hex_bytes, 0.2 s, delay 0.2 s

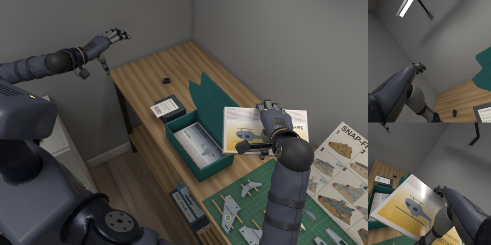R 214 613 482, 1 92 38, 4 -38 92, 96, tips 16 -26 115, 22 119 115, 5 118 118, -12 118 115, -28 112 97. L -248 618 851, 49 73 48, -53 68 -51, 96, tips 16 30 112, 21 -123 113, 4 -123 115, -13 -124 111, -29 -120 89. Base. Camera 1837, -1 76 64, 100 1 0

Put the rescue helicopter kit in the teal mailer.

98183C9977EE77095D000800800800800800800800800800800800800800800800800800800800800800000800800800800800800800800800800800800800800800800800800
